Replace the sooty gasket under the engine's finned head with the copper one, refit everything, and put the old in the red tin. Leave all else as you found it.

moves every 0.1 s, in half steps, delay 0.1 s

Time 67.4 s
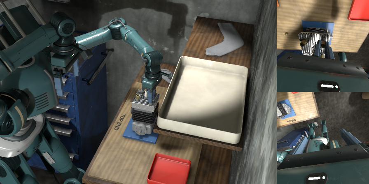C536 R448681503500600499470499405110e390655465 L522757582500600500464500407013e484701646

L500500500499394502500
L500500500499396502500
L500500500498396501500e496486499
L500500500498394501500
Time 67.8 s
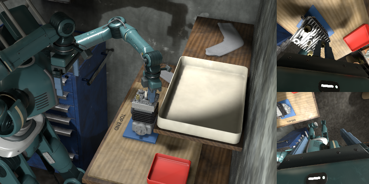C536 R448681503500600499470499405110e390655465 L522757582500600500541500409013e484699646

L500500500498394501500
L500500500498394501500
L500500500498394501500e496486499
L500500500498410501510
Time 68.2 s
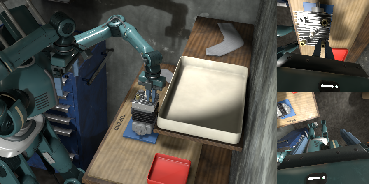C536 R448681503500600499470499405110e390655465 L522757582500600501594500466013e483697645

L500500500498484501509
L500500500498560501500
L500500500499598498500
L500500500499606498500e502508501
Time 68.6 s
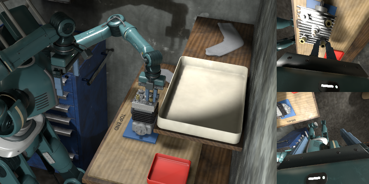C536 R448681503500600499470499405110e390655465 L522757582500600500592500462022e483696645

L500500500500606500500
L500500500500604500500
L500500500500604500500
L500500500502606499500e502506499
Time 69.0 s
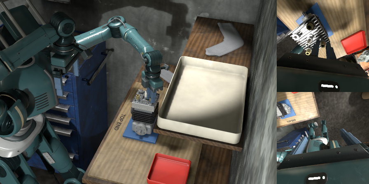C536 R448681503500600499470499405110e390655465 L522757582500600500537500407022e483699646

L502500499501604498500
L500500500499604498500
L498500501500606500500
L500500500502592499478e501502498
